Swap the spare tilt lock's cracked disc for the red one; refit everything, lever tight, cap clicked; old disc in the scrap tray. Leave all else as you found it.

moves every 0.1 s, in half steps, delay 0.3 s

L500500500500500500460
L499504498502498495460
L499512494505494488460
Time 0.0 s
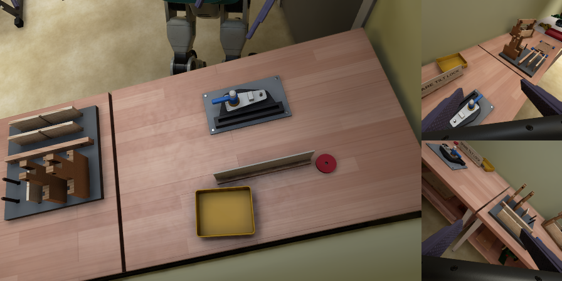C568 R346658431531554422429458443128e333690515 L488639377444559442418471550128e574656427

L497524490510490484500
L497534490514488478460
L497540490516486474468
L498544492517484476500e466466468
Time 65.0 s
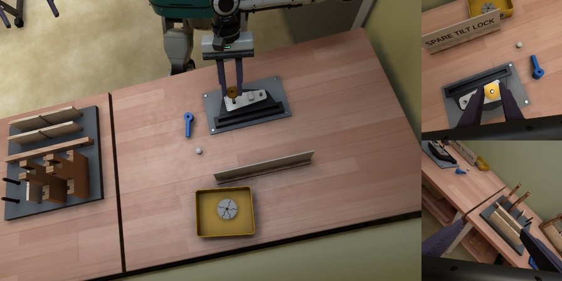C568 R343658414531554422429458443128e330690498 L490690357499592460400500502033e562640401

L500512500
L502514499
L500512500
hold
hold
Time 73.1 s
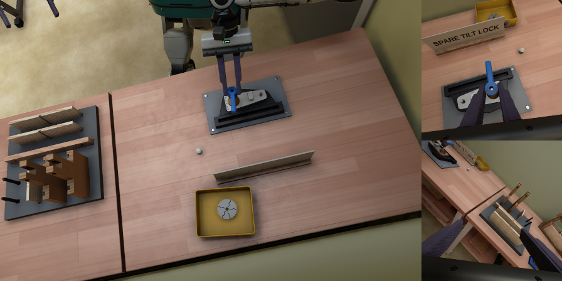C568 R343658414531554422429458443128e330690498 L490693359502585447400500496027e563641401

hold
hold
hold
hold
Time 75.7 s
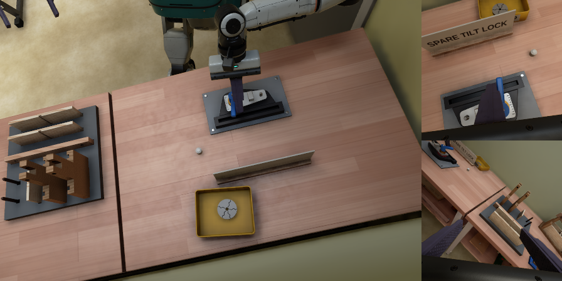C568 R343658414531554422429458443128e330690498 L493698348503591458400501495000e562643400

L468500571
L501500580
L534500573e537496526
L562500550e559494547
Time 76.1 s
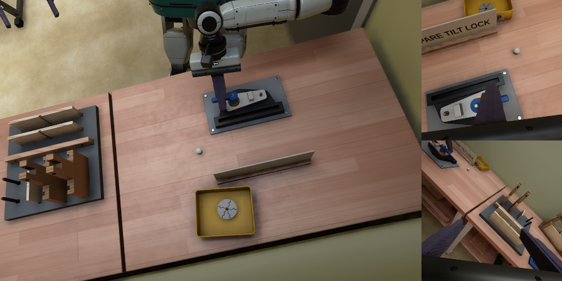C568 R343659414531554422429458443128e330690498 L481698353503591458400500495000e553642394

L578500522
L579500488
L566500457
L540500431
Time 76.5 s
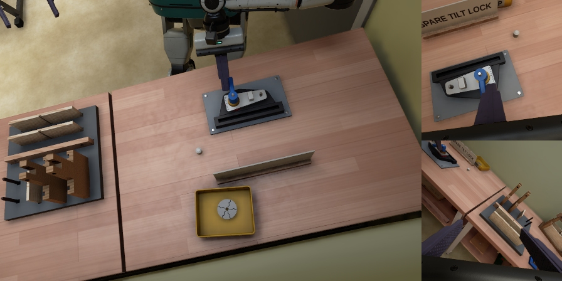C568 R343659414531554422429458443128e330690498 L486698367502590457400500495000e560641399

L511500419
L476500425
L447500442
L426500472
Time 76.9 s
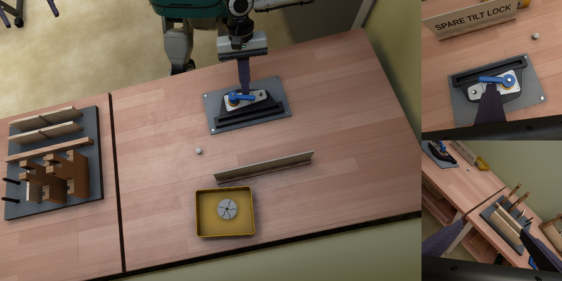C568 R343658415531554422429458443128e330690498 L500698360502591458400500495000e570643409

L419500502e438486450
L428498535e451488464
L450498562e467494478
L483502578e496498497
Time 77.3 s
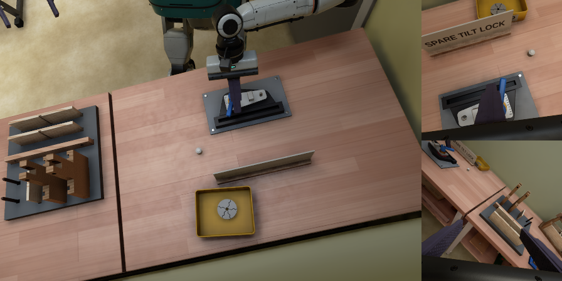C568 R343658414531554422429458443128e330690498 L490698348502591458400500495000e560643398

L515502580e520496514
L549500563
L570500539
L580502505
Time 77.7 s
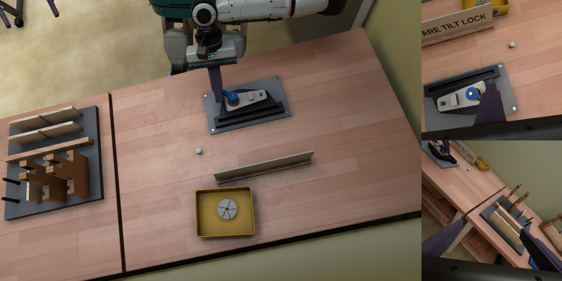C568 R343659414531554422429458443128e330690498 L479698359502590457400500495000e553641393

L575500472
L554500442
L527500424
L494500420
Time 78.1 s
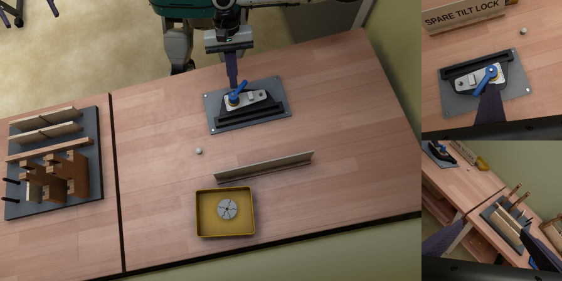C568 R343658414531554422429458443128e330690498 L493698368502590457400500495000e566642404

L461500430
L434498457e441488444
L421500485
L422498518
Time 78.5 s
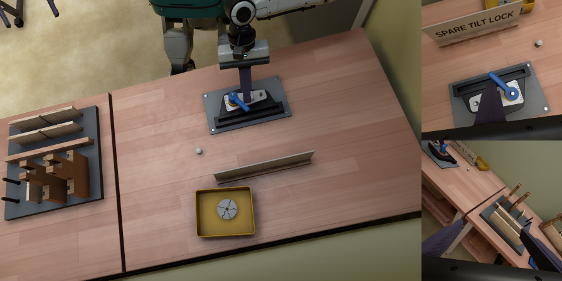C568 R343658414531554422429458443128e330690498 L499698353502591458400500495000e568644406

L437500549
L467500572
L496502582
L531500572
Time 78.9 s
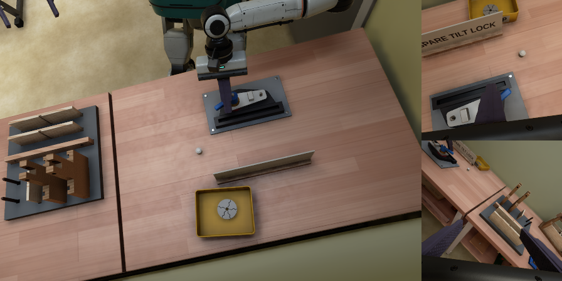C568 R343659414531554422429458443128e330690498 L484698349503591458400500495000e555642395

L560500553
L578500522
L581502491e570502566
L566500458
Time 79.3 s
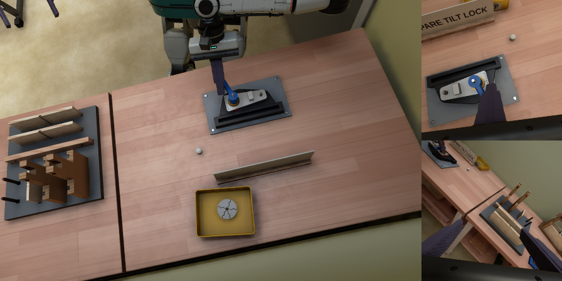C568 R343659414531554422429458443128e330690498 L482698365502590457400500495000e556642395

L545500433
L517500427
L491500433
L473502449
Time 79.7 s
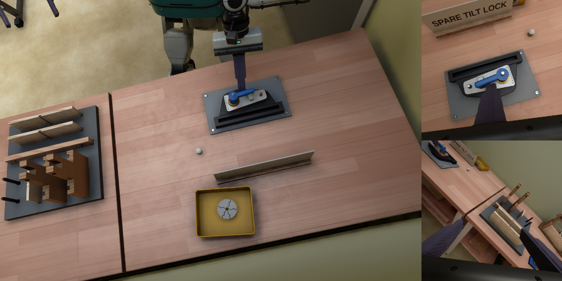C568 R343658415531554422429458443128e330690498 L498698364502591458400500495000e570643408

L467504465
L469504477
L471502487
L476500492
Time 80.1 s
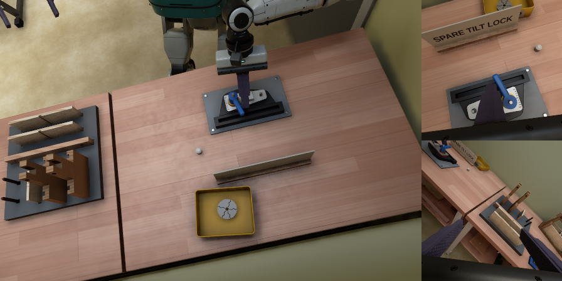C568 R343658414531554422429458443128e330690498 L498699350502591458400500495000e566644404

L476500492
hold
L483500493
hold
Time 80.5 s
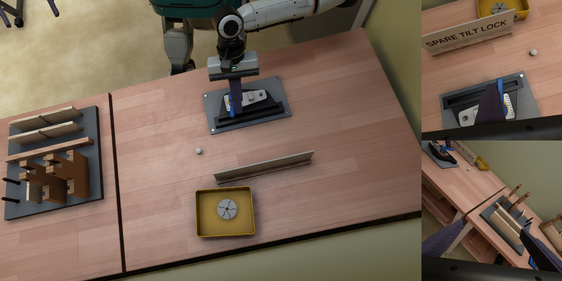C568 R343658415531554422429458443128e330690498 L493699348504591459400501494000e561644400

hold
L497496495
L507488496
L504462496
L496440496499500503537
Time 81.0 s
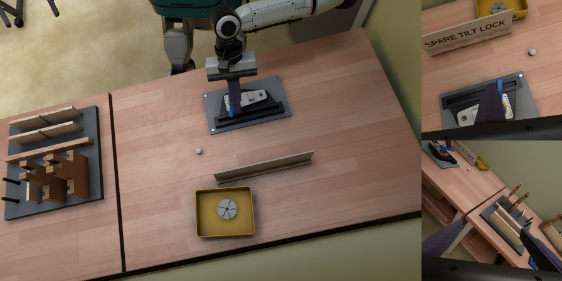C568 R343658415531554422429458443128e330690498 L493699348504591459400502495000e561644399

L475450481500504500500e476472483
L452474461500506500500
L434504448500510500500
L424528441498512501500
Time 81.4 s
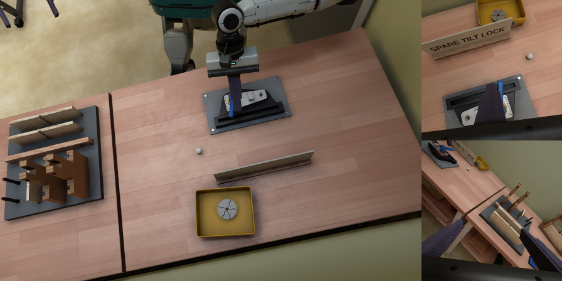C568 R343658415531554422429458443128e330690498 L493692347502591458400500495000e562641400

L422542441498512501500
L422548441498512501500
L426550441498512501500
L433554446498510501500
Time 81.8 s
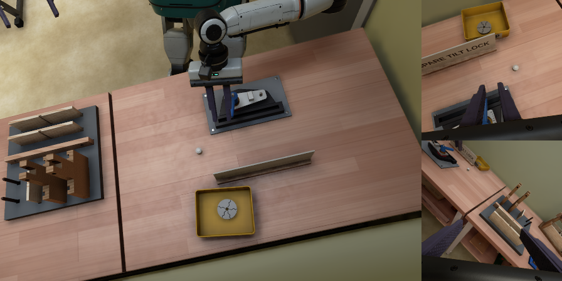C568 R343658414531554422429458443128e330690498 L480691336499591458400500502037e550640392

L453550463498508501500
L476542483
L495526494
L499510498
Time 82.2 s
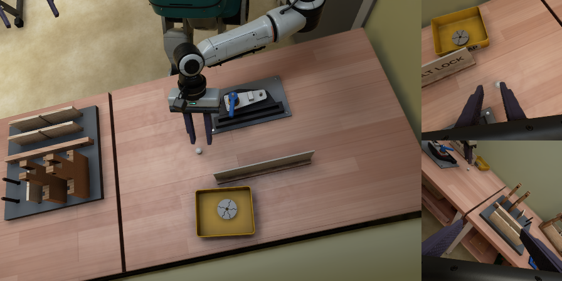C568 R343658414531554422429458443128e330690498 L464702324496591458401500510037e534645385

hold
hold
L500514500
L500528500
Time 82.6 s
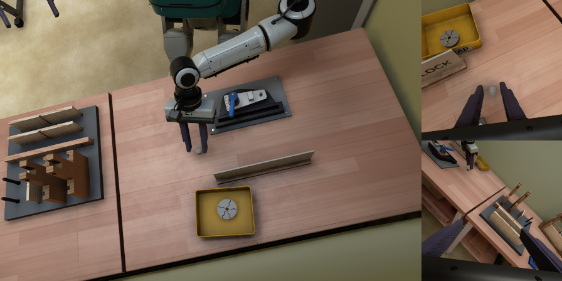C568 R343658414531554422429458443128e330690498 L461708322495591458401500512037e531648384

L500530500
L500524500
L500514500
hold
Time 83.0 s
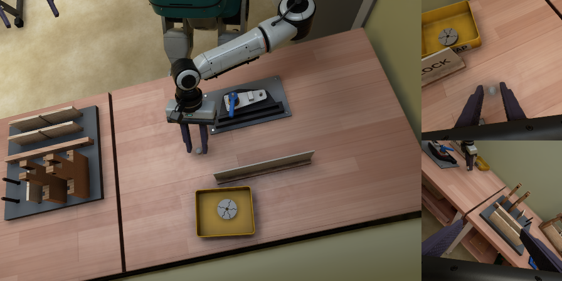C568 R343658414531554422429458443128e330690498 L461711322495590458401500512037e532649384

L500500500
L500500500500500500463
hold
hold
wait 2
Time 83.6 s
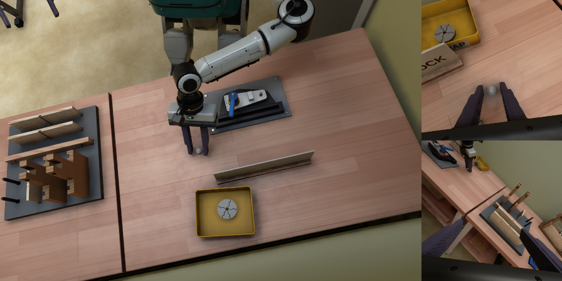C568 R343658414531554422429458443128e330690498 L461714322495590458401500512037e531651384

hold
L500498500
L501484502
L505468506
Re499500498 L519452524500498500500e526470507
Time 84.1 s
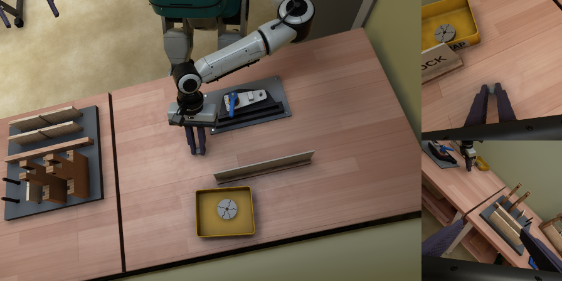C568 R343658414531554422429458443128e330690498 L461714322495590458401500512018e531651384

L536446545500496500500
L547446559500496500500
L552450566502494499500
L555452566502494499500
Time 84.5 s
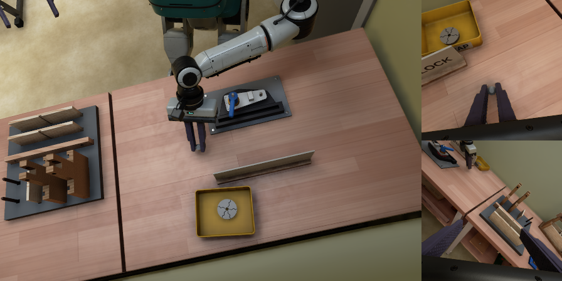C568 R343659414531554422429458443128e330690498 L462708324495590457401500511018e534647384

L554454569502494499500
L555456571502494499500
L554458569502494499500
L552468566502494499500
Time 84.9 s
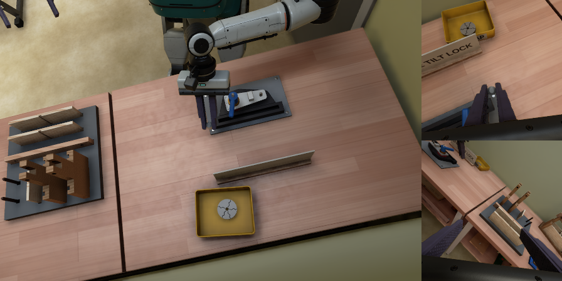C568 R343658414531554422429458443128e330690497 L473696337496590457400500508018e547642390

L547484559502494499500
L533504540502496499500
L516520519e515504513
L505518506e504500504
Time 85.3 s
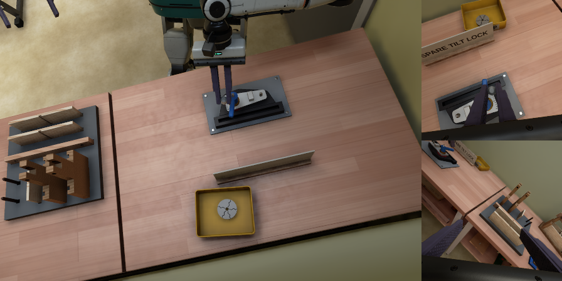C568 R343658414531554422429458443128e330690497 L485688352498590456400500504018e559639398

hold
hold
hold
L499506498
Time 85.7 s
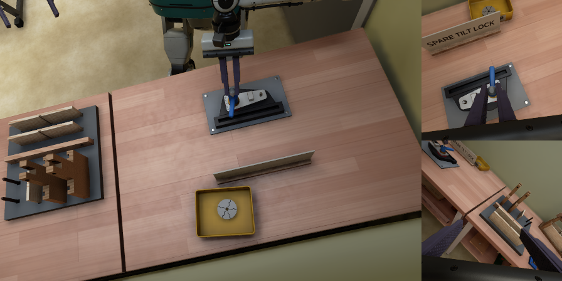C568 R343658414531554422429458443128e330690497 L490690358499590457400500502018e563639402

L499510498
L500512500
L500512500
L500516500
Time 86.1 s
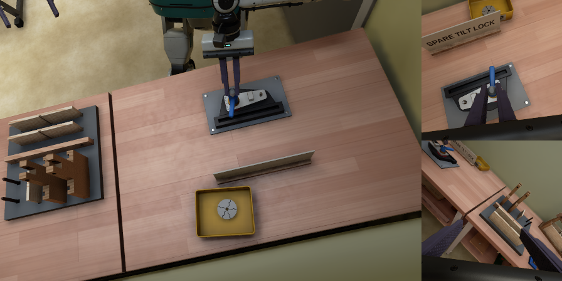C568 R343658414531554422429458443128e330690497 L490690358499590457400500502018e563640402

L500520500
L500520500
L500528500
L500530500
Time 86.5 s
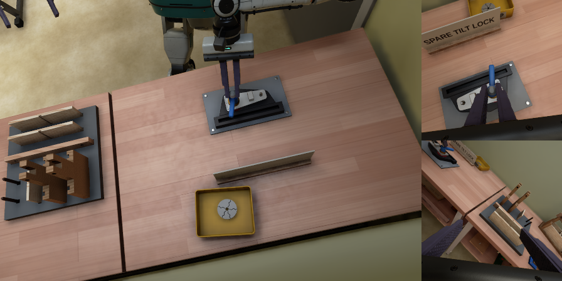C568 R343658414531554422429458443128e330690497 L490693358499590457400500502018e563641402

hold
L501526502
hold
hold
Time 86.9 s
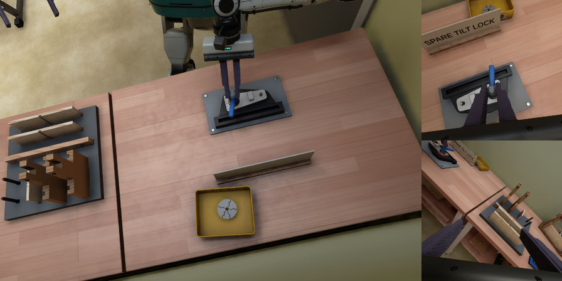C568 R343658415531554422429458443128e330690498 L490694357499589455400500502018e564641402

L501534502
L501542502
L501542502
L500540500
hold
L501538502
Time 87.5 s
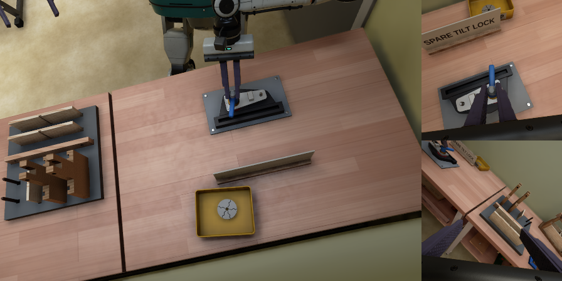C568 R343658415531554422429458443128e330690498 L490695357499589454400500502018e564642402

L501528502
L500514500
L500502500
L498494501
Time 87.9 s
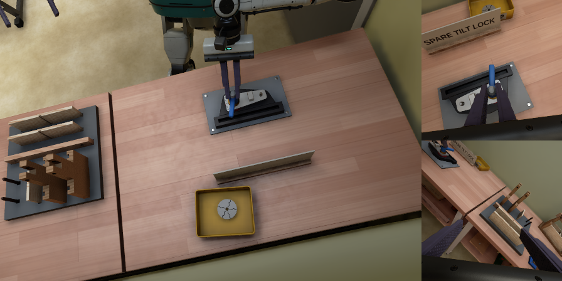C568 R343658415531554422429458443128e330690498 L490695357499589454400500502018e564642402

L498492501
hold
hold
L500496500500500500520
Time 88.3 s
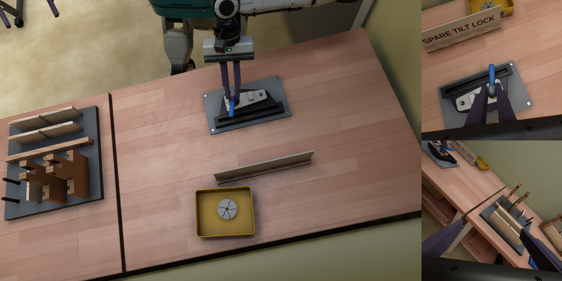C568 R343659414531554422429458443128e330690497 L490695358499590457400500502018e563642402

L500498500500500500540
L500486500500500500540
L501470502500500500540
L500452509502500499540
L500438513502500499540e494464501
L501432529500500500540e496464504
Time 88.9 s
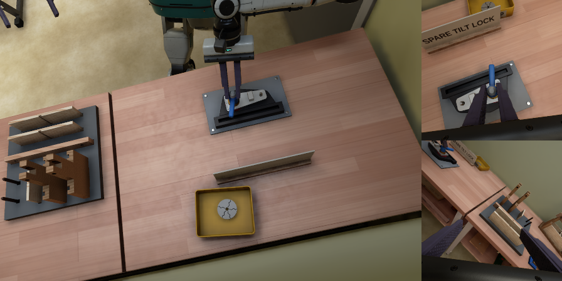C568 R343658414531554422429458443128e330690497 L490693357499590457400500502032e563642402

L501432547500500500540e499466507
L501436555500500500540
L502440555500500500531
L501454542
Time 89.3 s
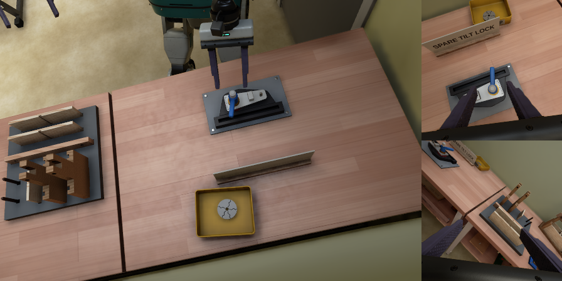C568 R343659414531554422429458443128e330690497 L490680361499590457400500502077e563635402

L500470527
L500488513
hold
hold
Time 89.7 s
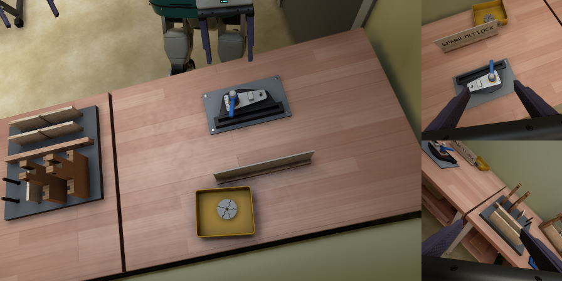C568 R343658414531554422429458443128e330690497 L490668372499590456400500502098e562629404

hold
L500500500
hold
hold
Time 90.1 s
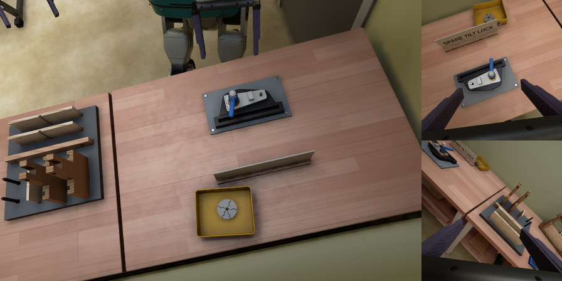C568 R343658414531554422429458443128e330690497 L490666373499590457400500502128e562628404

hold
hold
hold
hold
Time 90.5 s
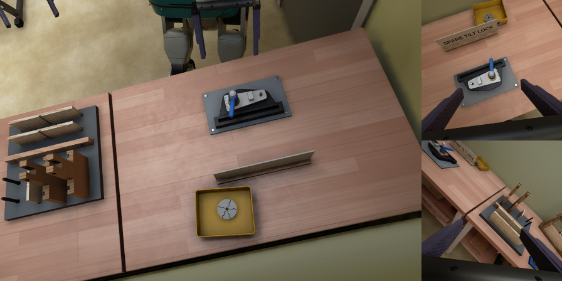C568 R343658414531554422429458443128e330690497 L490666373499590457400500502128e562628404

hold
hold
hold
hold
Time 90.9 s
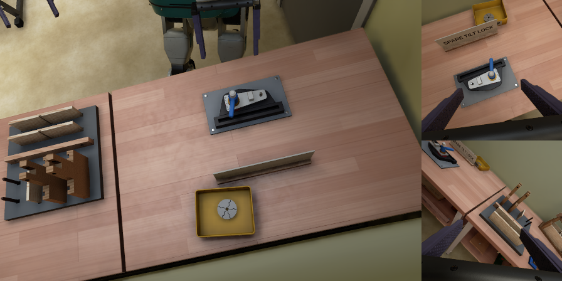C568 R343658414531554422429458443128e330690497 L490666373499590457400500502128e562628404

done
